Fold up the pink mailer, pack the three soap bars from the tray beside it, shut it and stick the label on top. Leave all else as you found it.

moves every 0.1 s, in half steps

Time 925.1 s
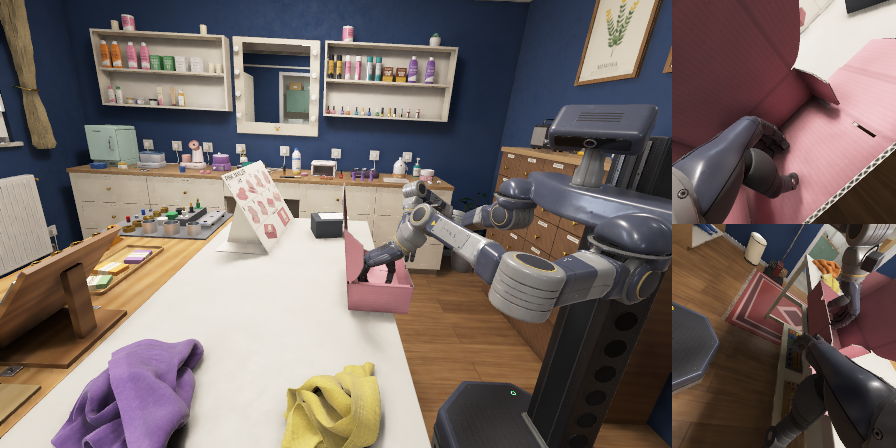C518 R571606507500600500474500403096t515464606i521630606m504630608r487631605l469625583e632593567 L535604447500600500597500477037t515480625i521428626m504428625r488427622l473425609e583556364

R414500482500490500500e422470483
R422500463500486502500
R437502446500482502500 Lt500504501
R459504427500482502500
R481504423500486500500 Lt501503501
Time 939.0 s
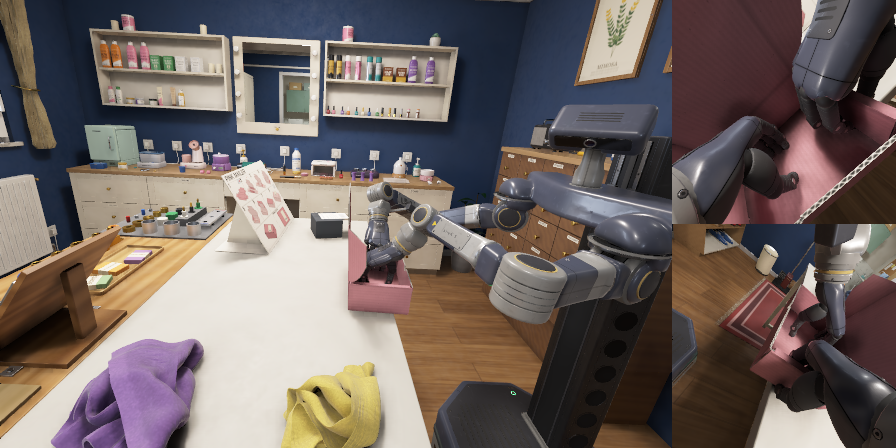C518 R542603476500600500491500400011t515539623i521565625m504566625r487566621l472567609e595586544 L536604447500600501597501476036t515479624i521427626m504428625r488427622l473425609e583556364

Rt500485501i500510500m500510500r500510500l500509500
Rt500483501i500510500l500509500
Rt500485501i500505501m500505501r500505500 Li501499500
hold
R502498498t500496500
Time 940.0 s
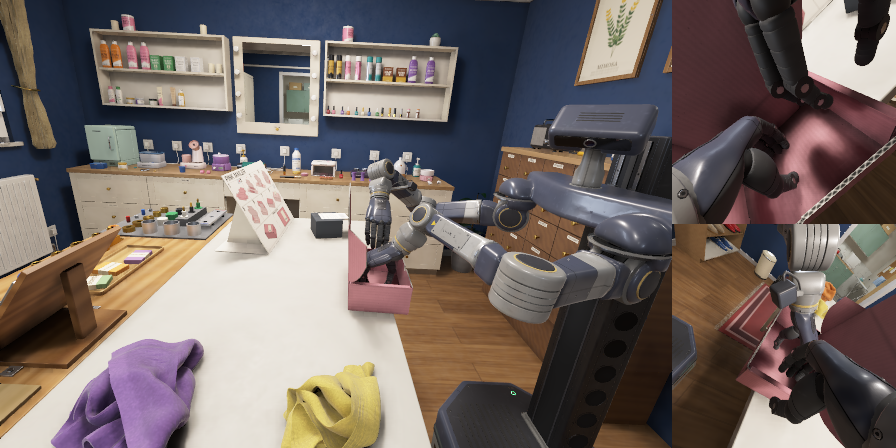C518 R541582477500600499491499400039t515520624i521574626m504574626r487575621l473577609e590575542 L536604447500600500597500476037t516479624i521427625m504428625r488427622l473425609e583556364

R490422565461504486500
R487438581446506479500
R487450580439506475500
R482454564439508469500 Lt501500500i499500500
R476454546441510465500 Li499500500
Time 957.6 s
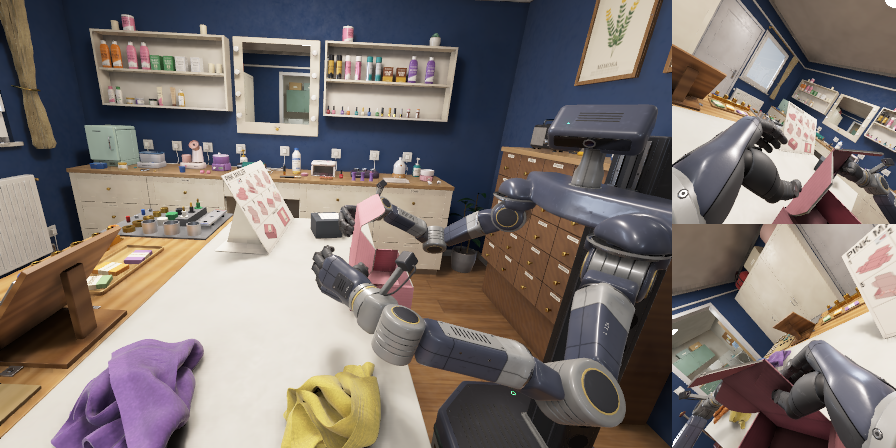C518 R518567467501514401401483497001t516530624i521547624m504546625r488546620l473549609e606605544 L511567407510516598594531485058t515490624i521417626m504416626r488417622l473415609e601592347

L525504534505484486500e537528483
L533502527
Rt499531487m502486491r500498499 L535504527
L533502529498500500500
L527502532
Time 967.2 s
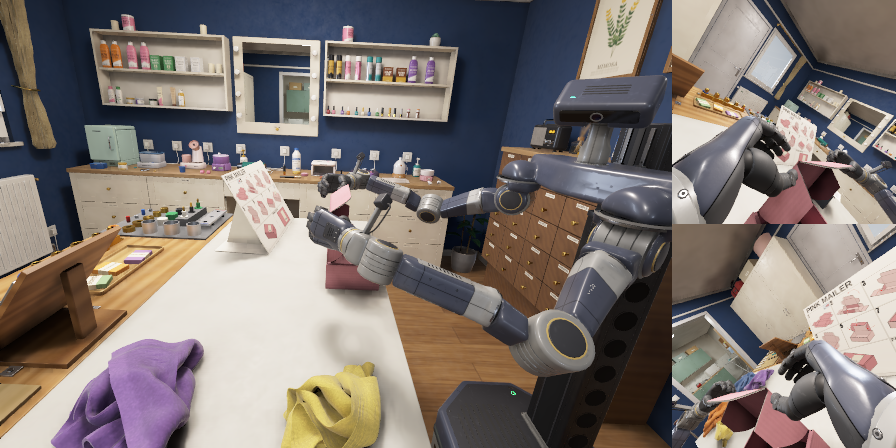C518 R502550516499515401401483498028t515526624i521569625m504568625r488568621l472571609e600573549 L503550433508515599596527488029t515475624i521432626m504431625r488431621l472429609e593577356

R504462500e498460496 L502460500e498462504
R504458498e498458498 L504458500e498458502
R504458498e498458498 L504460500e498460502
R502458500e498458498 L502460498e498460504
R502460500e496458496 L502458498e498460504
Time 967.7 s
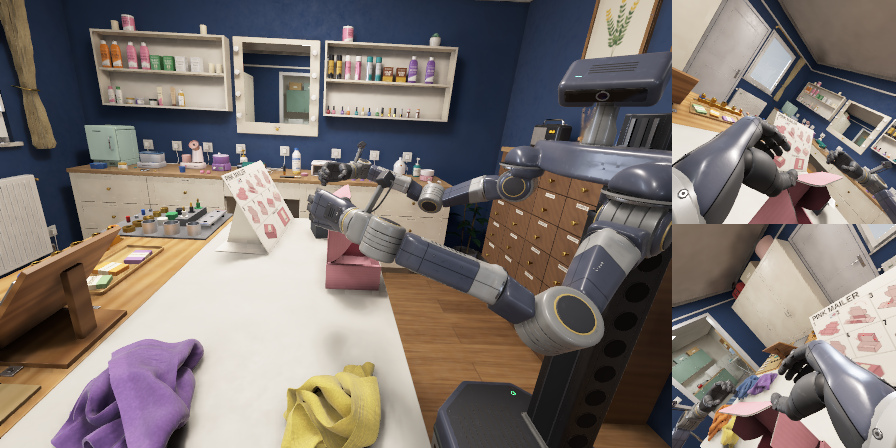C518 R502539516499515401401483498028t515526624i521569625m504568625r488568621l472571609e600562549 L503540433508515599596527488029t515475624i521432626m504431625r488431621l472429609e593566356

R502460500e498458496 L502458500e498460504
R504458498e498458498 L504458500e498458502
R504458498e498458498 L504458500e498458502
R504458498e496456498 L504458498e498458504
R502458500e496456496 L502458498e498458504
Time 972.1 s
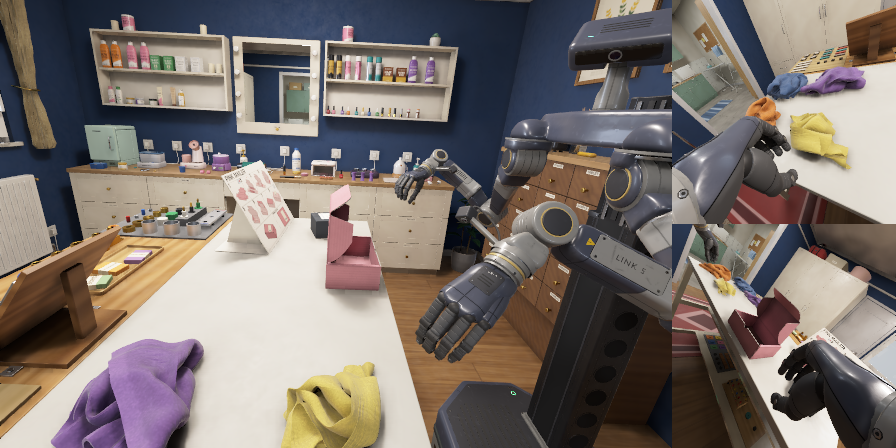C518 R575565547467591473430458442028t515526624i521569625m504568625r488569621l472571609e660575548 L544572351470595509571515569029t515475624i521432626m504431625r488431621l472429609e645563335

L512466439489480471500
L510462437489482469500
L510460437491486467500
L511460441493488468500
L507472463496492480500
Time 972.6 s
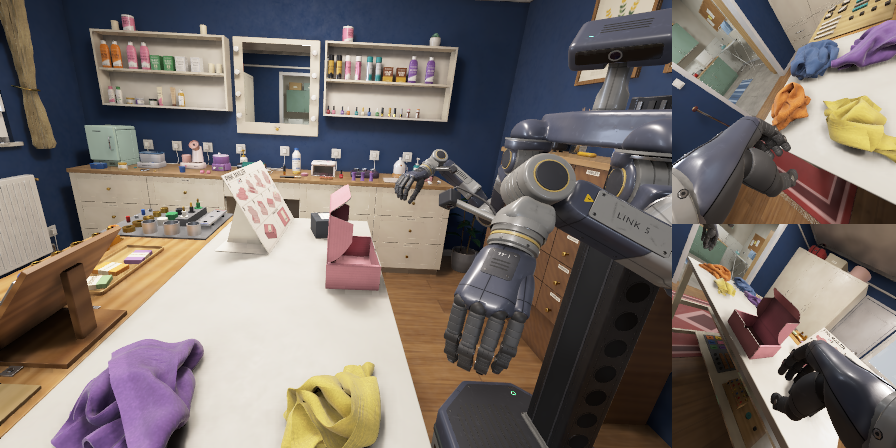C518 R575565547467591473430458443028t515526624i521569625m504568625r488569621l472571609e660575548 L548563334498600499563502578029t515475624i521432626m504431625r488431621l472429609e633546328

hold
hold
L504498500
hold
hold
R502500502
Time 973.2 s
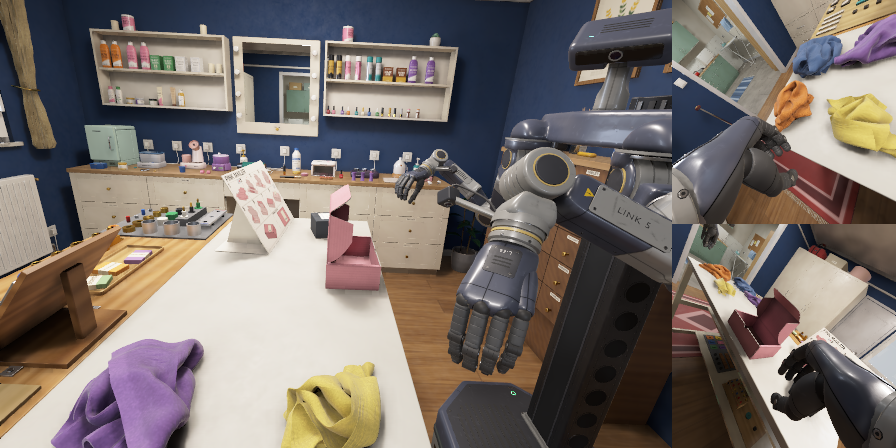C518 R575565547467591473430458443028t515526624i521569625m504568625r488569621l472571609e660575548 L548562334499600499562501578029t515475624i521432626m504431625r488431621l472429609e632544327

hold
R502500502
hold
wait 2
B504501496
B510503490
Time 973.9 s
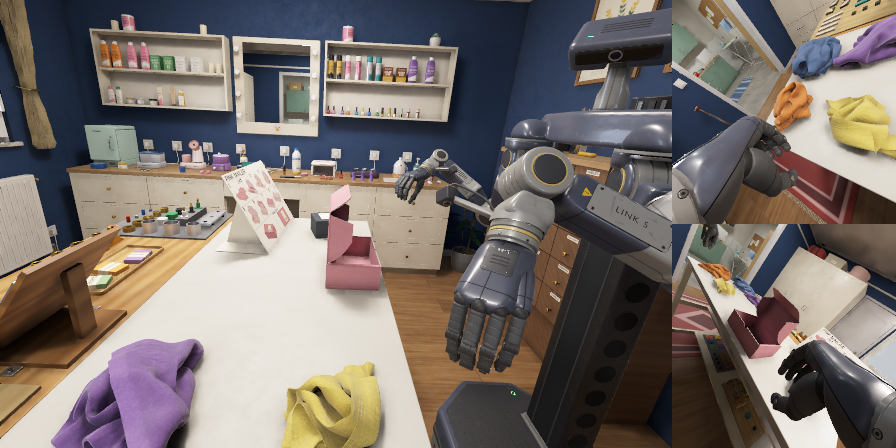C518 R575565547467591473430458443028t515526624i521569625m504568625r488569621l472571609e660575548 L546562334499600499563502578029t515475624i521432626m504431625r488431621l472429609e631544327

B518505483
B525506476
B532508469
B539510463
B545511458
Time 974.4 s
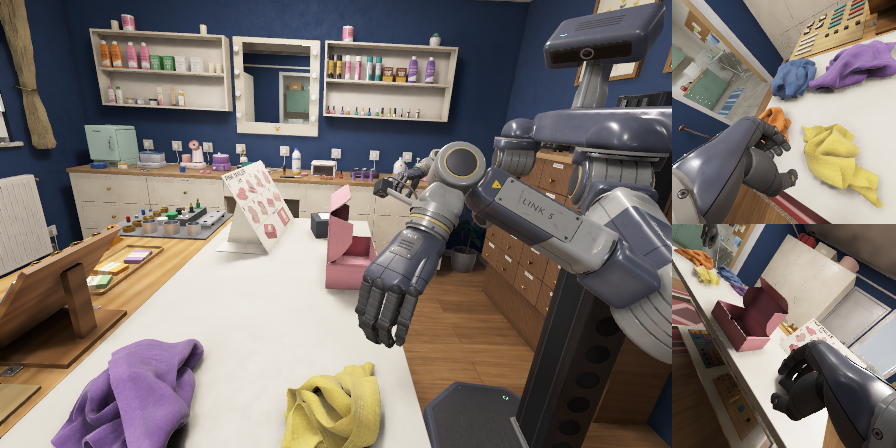C518 R570565553465591477424458450028t515526624i521569625m504568625r488569621l472571609e655575545 L522562344499600499570502571029t515475624i521432626m504431625r488431621l472429609e604544329

B549511453
B553512448
B557513444
B561514442
B563514440
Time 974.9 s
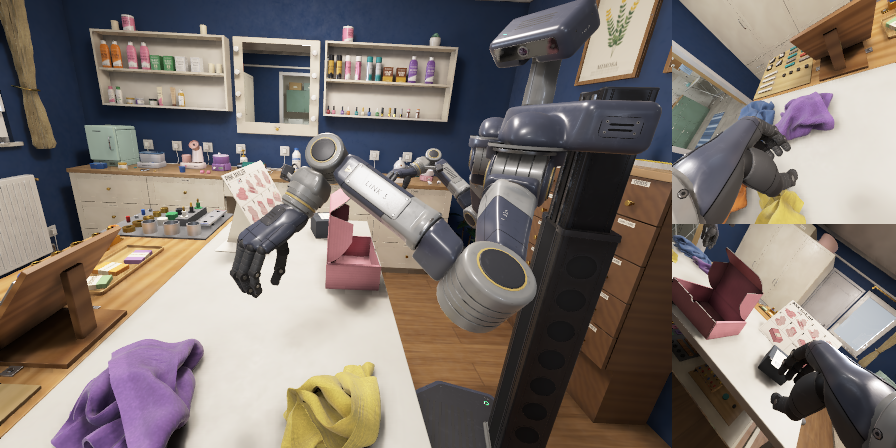C518 R562565567461591485415458468028t515526624i521569625m504568625r488569621l472571609e645575542 L469562374499600499584501554029t515475624i521432626m504431625r488431621l472429609e552544340

B564514439
B564514439
B563514440
B561514441
B558513443
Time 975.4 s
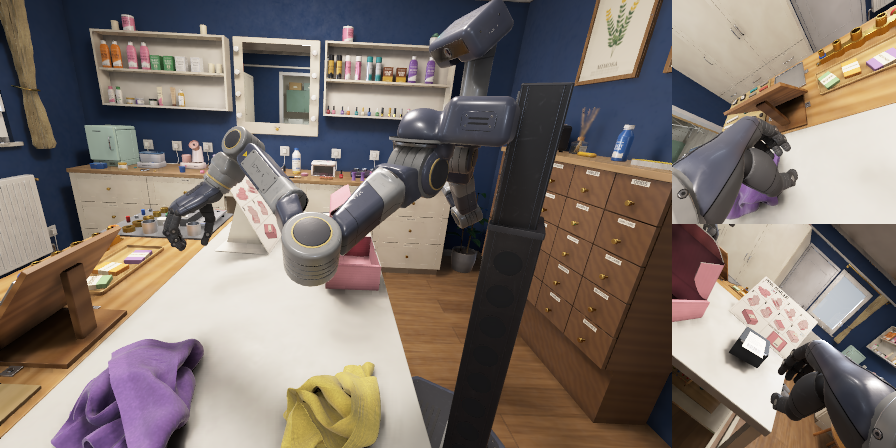C518 R558565582458591494410458486028t515526624i521569625m504568625r488569621l472571609e632575540 L426563412499600500593501536029t515475624i521432626m504431625r488431621l472429609e495544364

B555513447
B551512451
B546511456
B541510461
B535509467
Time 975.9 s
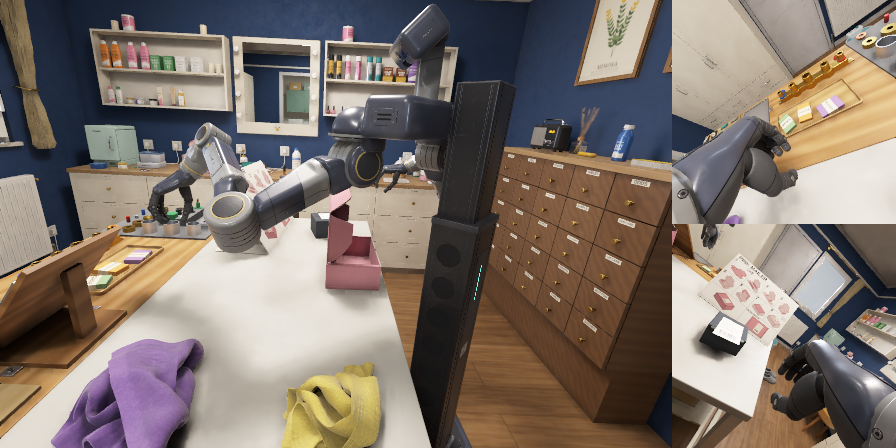C518 R556565596458591502409458504028t515526624i521569625m504568625r488569621l472571609e622575540 L395563455499600500599501517029t515475624i521432626m504431625r488431621l472429609e456544392

B528507473
B520505479
B513504486
B506502494
hold
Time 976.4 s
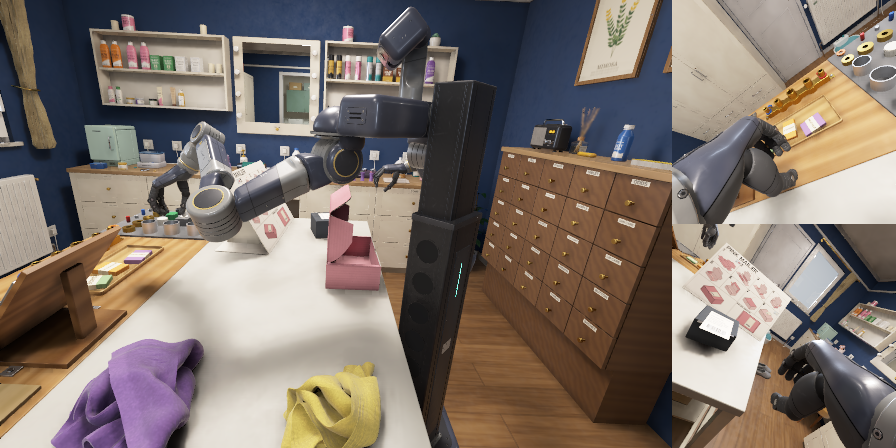C518 R557565601458591504410458509028t515526624i521569625m504568625r488569621l472571609e619575541 L387562468499600500599501512029t515475624i521432626m504431625r488431621l472429609e443544404

hold
hold
hold
L467518511t500503500i500497500m500497500r500497500l500497500
L435536518500500498500t500511500i500488500m500489500r500489500l501491500
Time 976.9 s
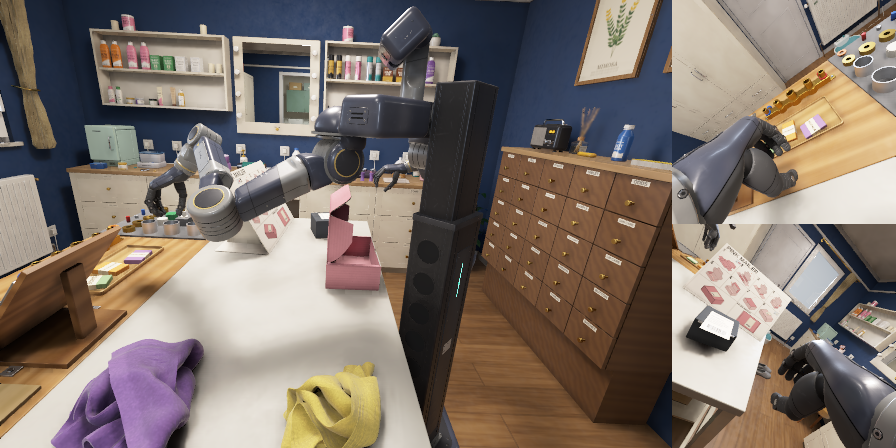C518 R557565600458591504410458509028t515526624i521569625m504568625r488569621l472571609e619575541 L383565469499600500599501512032t515477624i521430626m504430625r488429621l472428609e442544406

L428548523502500498500t500519500i500480500m500483500r500486501l500481500
L430554523t500518500i500482500m500482500r500482500l500482499
L434556520e487504535
L433558518e485500536
L431554516
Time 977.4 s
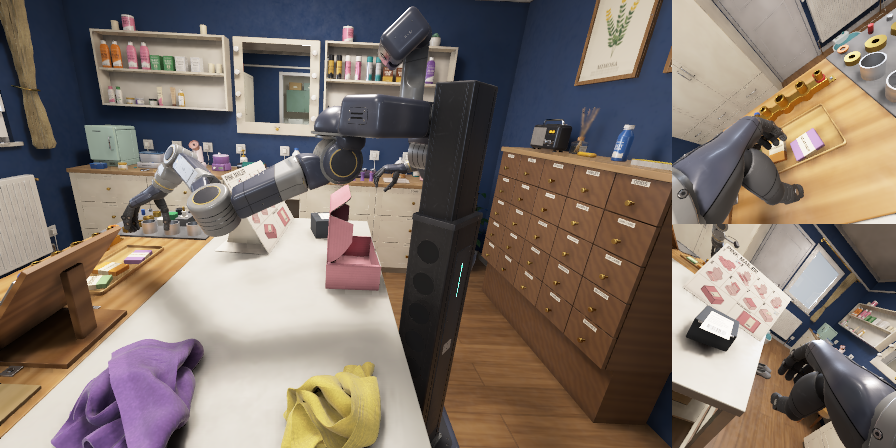C518 R557565600458591504410458509028t515526624i521569625m504568625r488569621l472571609e619575541 L364580475500600500599500512071t515496624i522410626m504410625r487410622l472408608e438545416

L431554514
L433556514498500504500
L443558511
L467538507
hold
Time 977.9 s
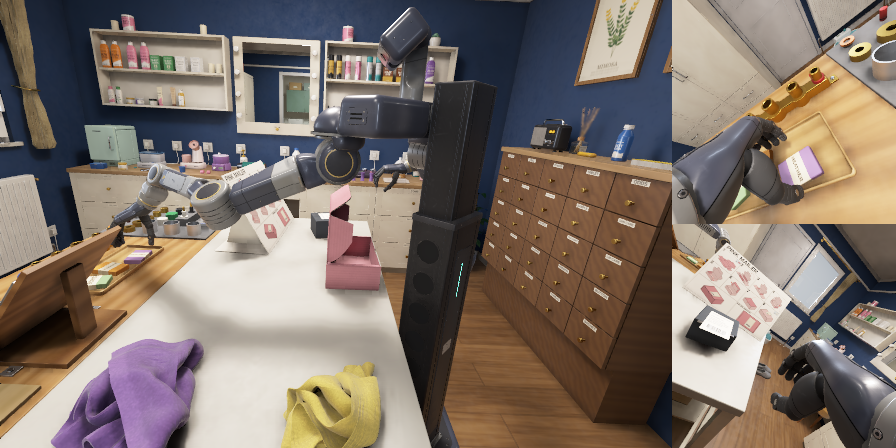C518 R557565601458591504410458509028t515526624i521569625m504568625r488569621l472571609e619576541 L350593478499600499599501512072t515497624i522410626m504410625r487409622l473408608e435546428

hold
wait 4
L502500500
hold
hold
hold
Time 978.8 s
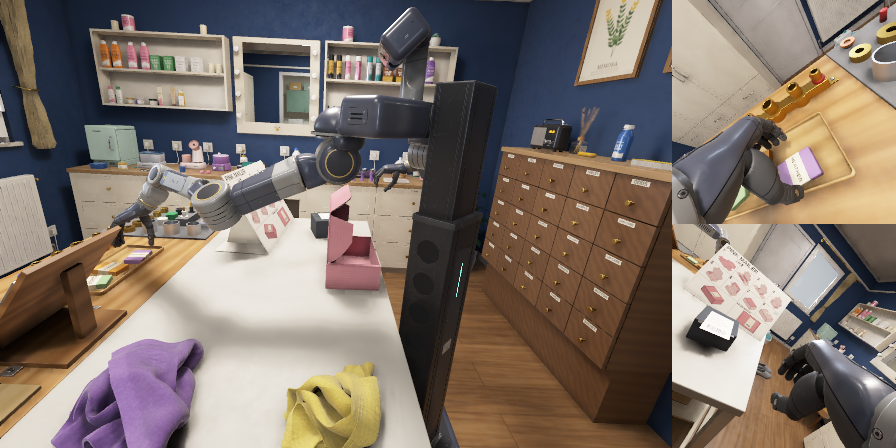C518 R557565600458591504410458509028t515526624i521569625m504568625r488569621l472571609e619576541 L350593478499600500599501512072t515497624i522410626m504410625r487409622l473408608e435546428

L502520500
L502540500500500502500
L504540500
L502526500
L494512499e497494508
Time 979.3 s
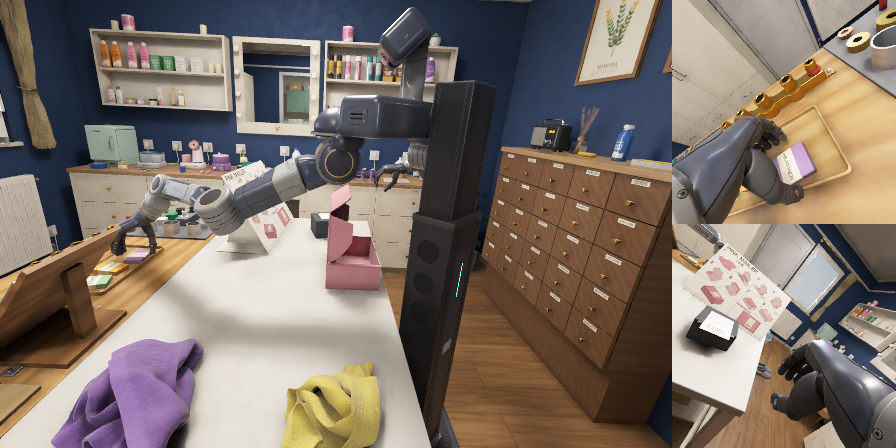C518 R557565600458591504410458509028t515526624i521569625m504568625r488569621l472571609e619576541 L350600478498600500599502512072t515497624i522410626m504410625r487409622l473408608e437550428

L488504497
L484502495
L486504497
L490508497
L492512497t500495501
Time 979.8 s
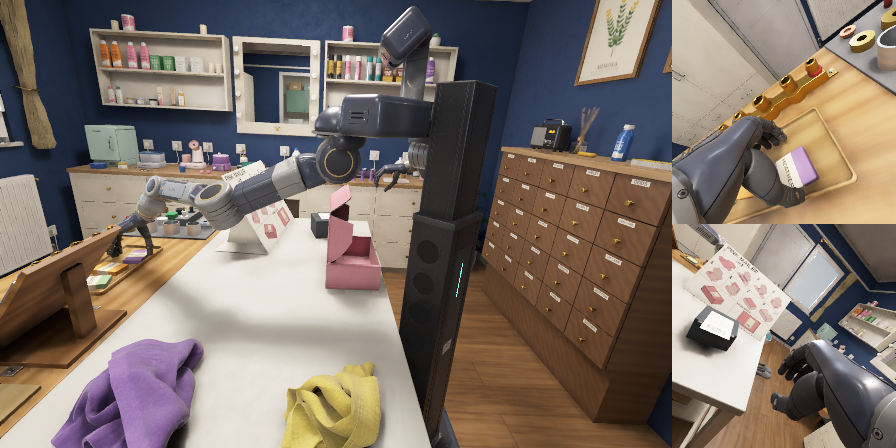C518 R557565600458591504410458509028t515526624i521569625m504568625r488569621l472571609e619575541 L347601478498600500599502511076t515501624i522410626m504410625r487409622l473408608e436547431

L496514496
Lt501492501
Lt501490501
Lt501488501
L500510496t501487501
L498504496t502486501
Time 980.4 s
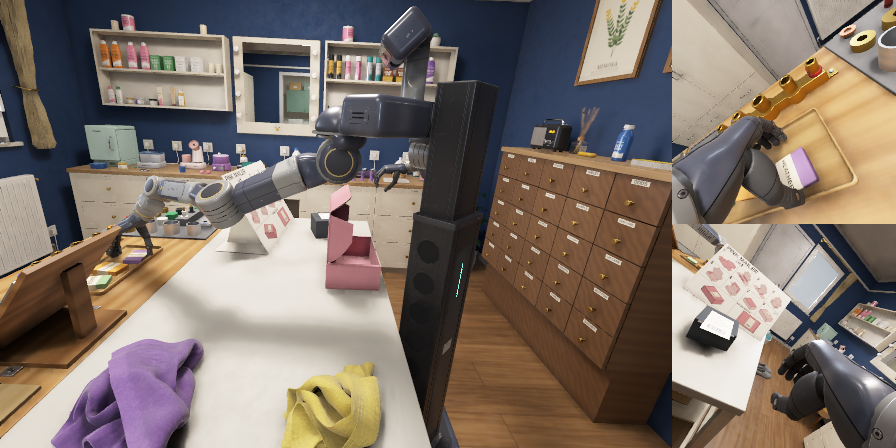C518 R557565601458591504410458509028t515526624i521569625m504568625r488569621l472571609e619575541 L346601478499600500599501511078t514502624i522410626m504410625r487409622l473408608e435547432

L494498497t502486501
L494496497t502487501
Lt501491500
L502504498
L504510498t500498500
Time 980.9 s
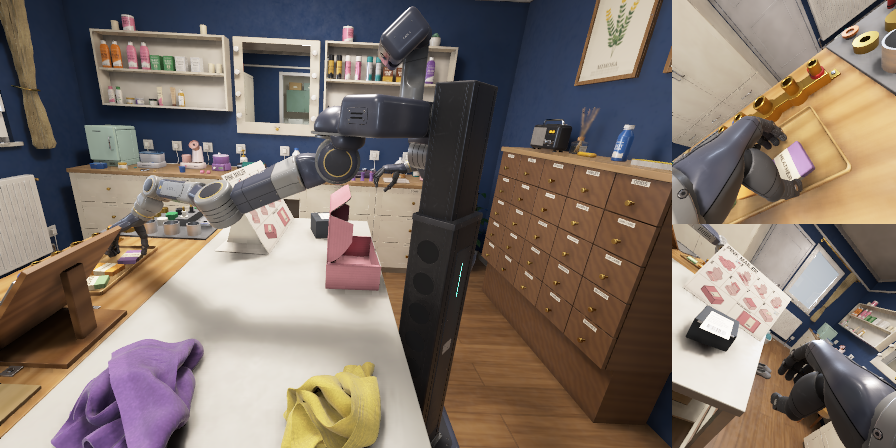C518 R557565600458591504410458509028t515526624i521569625m504568625r488569621l472571609e619575541 L345601478498600500599502512064t516488625i522410626m504410625r487409622l473408608e435547432

L502510498t499506500
L502508498t499509500
Lt498511500
hold
hold
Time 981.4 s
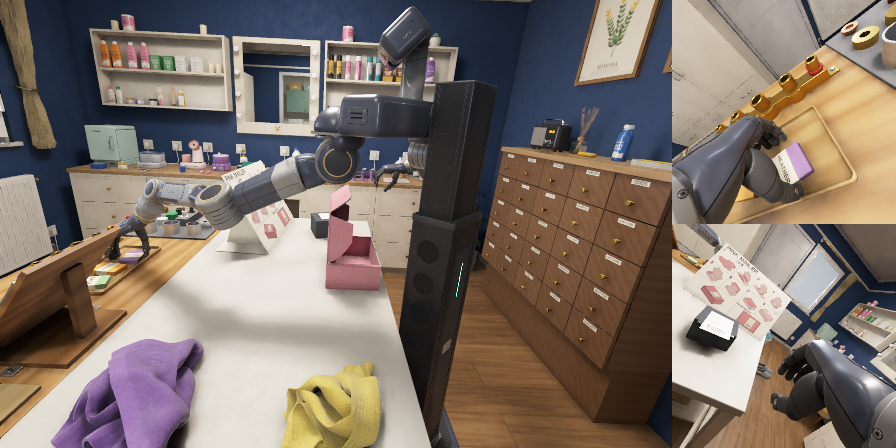C518 R557565600458591504410458509028t515526624i521569625m504568625r488569621l472571609e619575541 L345603478498600500599502512071t515496625i522410626m504410625r487409622l473408608e436548433

hold
L502498500t500502499
hold
Lt500494500i499507500m500508500r500509500l500508501
Lt500488500i499511500m500512500r500512500l500512501
Lt500487500i500510500m500512500r500512500l500513500
Lt500489500i500510500r500505500l500504500
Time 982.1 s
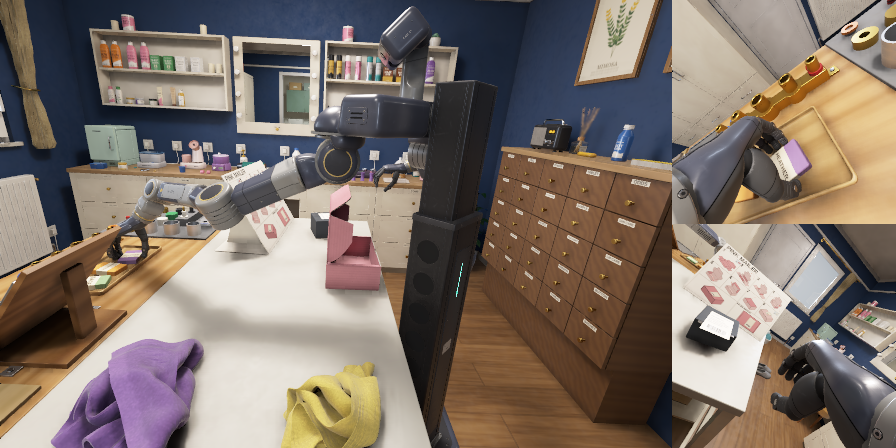C518 R557565600458591504410458509028t515526624i521569625m504568625r488569621l472571609e619575541 L345603478498600500599502512056t515489624i521418626m504419625r487419622l473418609e436548433

Lt500497500i500505500m500505500r500505500l500504500
Li500502500m500501500r500505500l500503500
Lt501491499i500504499m500502499r500504500
Lt502483498i500507499m500502499
Lt501483497i500508498m500503499r500502500
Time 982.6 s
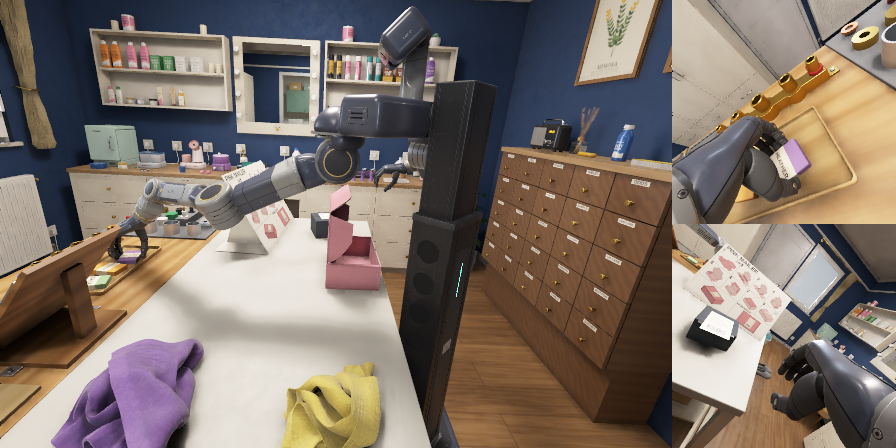C518 R557565600458591504410458509028t515526624i521569625m504568625r488569621l472571609e619575541 L345603478498600500599502512049t515486624i521422626m504423625r487425622l473424609e436548433

Lt501482497i500511498m500506499l500503500
L502486498r500503499
L502464498
L507440493500498500500
L520420482e497478464
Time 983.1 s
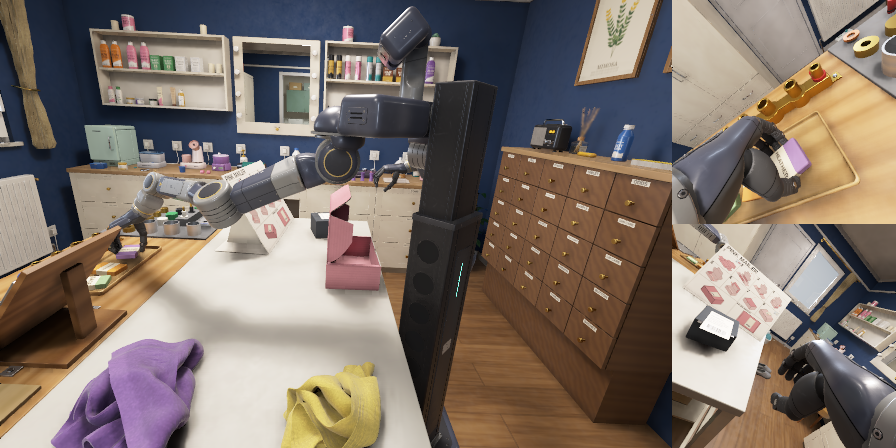C518 R557565600458591504410458509028t515526624i521569625m504568625r488569621l472571609e619575541 L345598478498600500599502512047t516485624i521422625m504423625r487425621l473427609e435546431

L533410469500496500500e501478448
L545414460e507482441
L552422453500494500500
L559432446500492498500
L565444442500490498500
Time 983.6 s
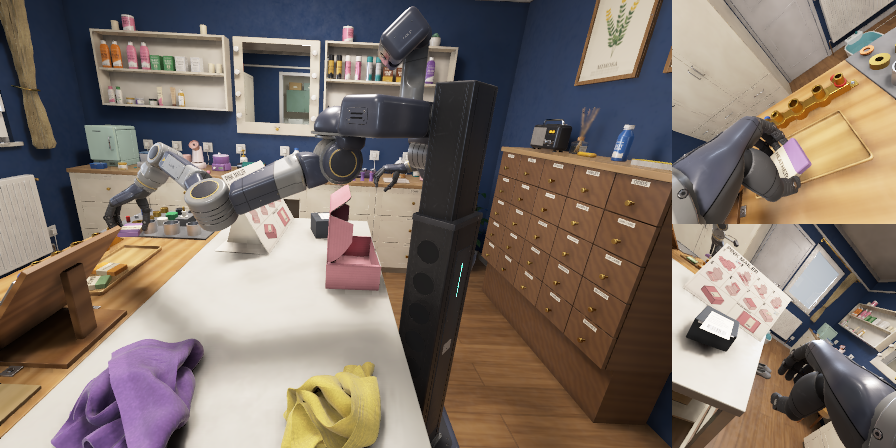C518 R557565600458591504410458509028t515526624i521569625m504568625r488569621l472571609e619575541 L357575467497600500599503517047t516485624i521422625m504423625r487425621l473427609e438543415

L571454439500490498500t499482497e527500439
L572462435500488498500e531502441
L574464433500488498500e535504443
L576470433500488498500e539508446
L576474433500486498500e541508448
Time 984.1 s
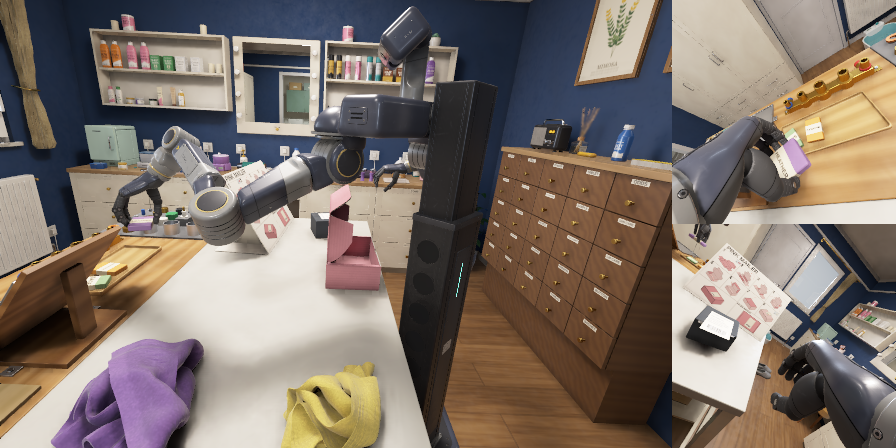C518 R557565600458591504410458508028t515526624i521569625m504568625r488569621l472571609e619575541 L377564449497600499596503527047t515485624i521422625m504423625r487425621l473427609e447544398

L560482448500488498500
L530492475
hold
L500500500
hold
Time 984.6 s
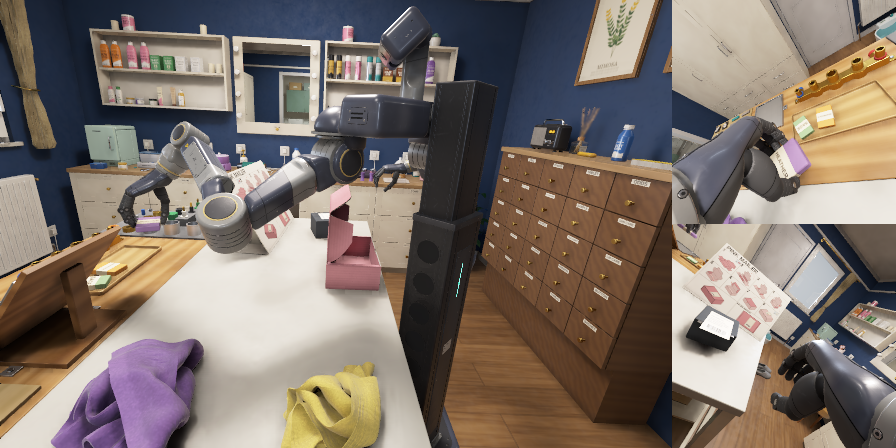C518 R557565600458591504410458509028t515526624i521569625m504568625r488569621l472571609e619575541 L384562443498600499595502532047t515485624i521422625m504423625r487425621l473427609e451545393

B498499500
B493495500
B486490500
B478484500
B471479500
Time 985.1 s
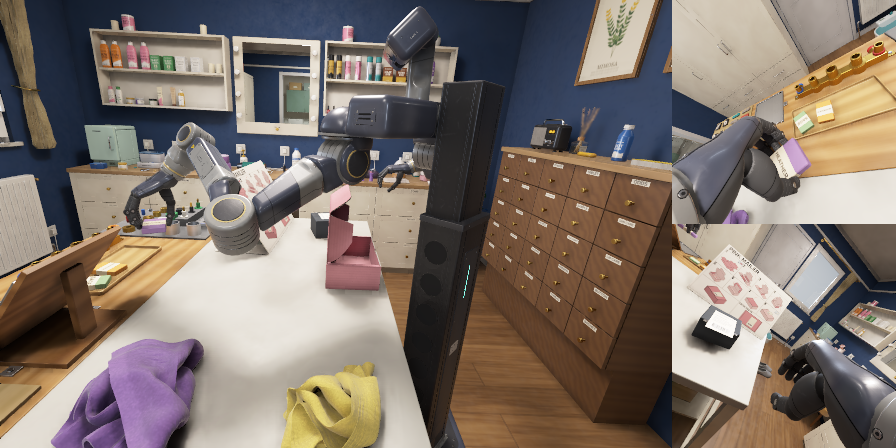C518 R561565599458591504410458508028t515526624i521569625m504568625r488569621l472571609e626575540 L388563442498600499595502532047t515485624i521422625m504423625r487425621l473427609e458545392

B465474500
B459471500
B454467499
B450464499
B447462500
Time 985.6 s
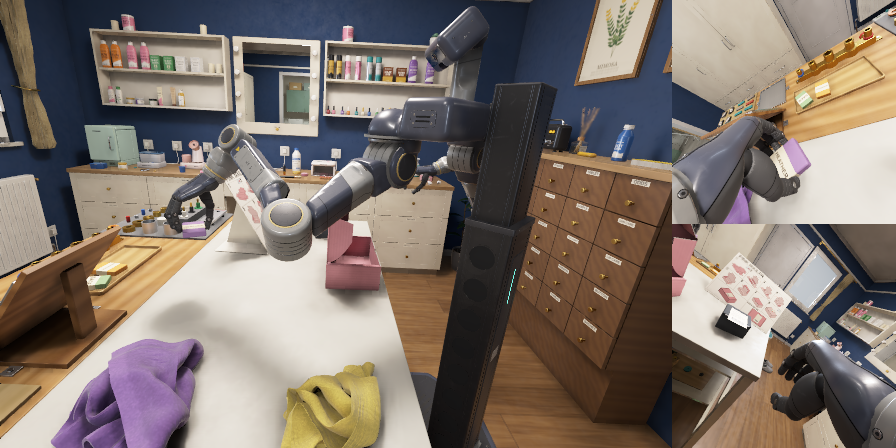C518 R592565594458591504410458509028t515526624i521569625m504568625r488569621l472571609e654575535 L418562437498600499595502532047t515485624i521422625m504423625r487425621l473427609e486545388

B445461500
B444460500
B444459500
B445460500
B447462499
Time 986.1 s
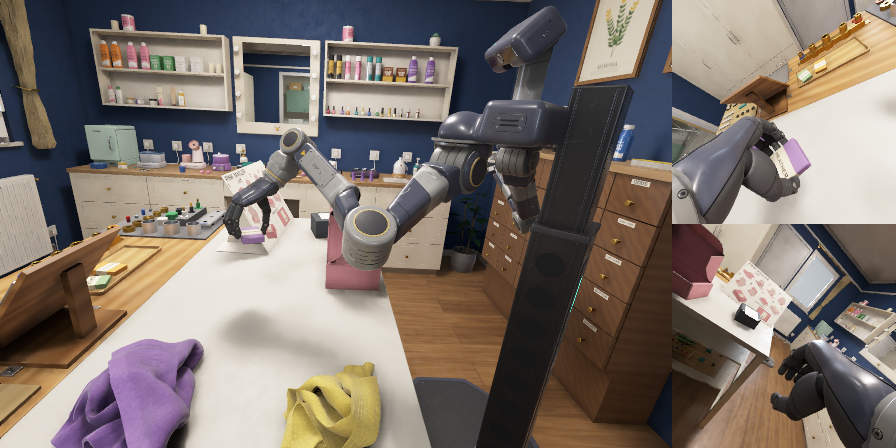C518 R629565588458591504410458509028t515526624i521569625m504568625r488569621l472571609e690575529 L456562431498600499595502532047t515485624i521422625m504423625r487425621l473427609e523545381

B450464499
B454467500
B459470500
B464474500
B470479500
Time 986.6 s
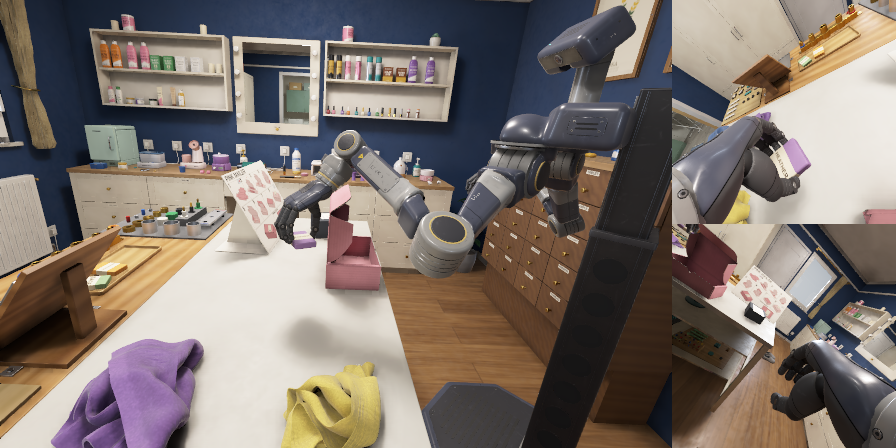C518 R659565583458591504410458509028t515526624i521569625m504568625r488569621l472571609e720575524 L485562426498600499595502532047t515485624i521422625m504423625r487425621l473427609e552545377

B477484500
B485489500
B493495500
hold
hold
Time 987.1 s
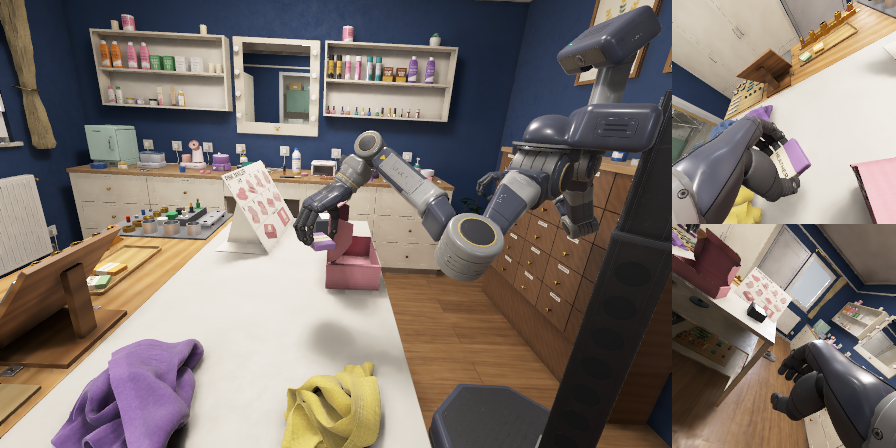C518 R667565582458591504410458509028t515526624i521569625m504568625r488569621l472571609e728575522 L494562425498600499595502532047t515485624i521422625m504423625r487425621l473427609e561545375

hold
hold
hold
hold
hold
